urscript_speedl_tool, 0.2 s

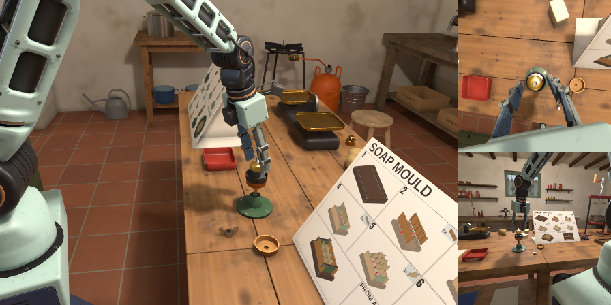R 80 424 759, 25 96 14, 49 0 -87, 60. Camera 577, 1 47 88, 100 -3 0

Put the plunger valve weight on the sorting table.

speedl(in_tool([-0.006, -0.001, 0.017, 0.00, 0.04, 0.00]), a=5)
rq_move(218)
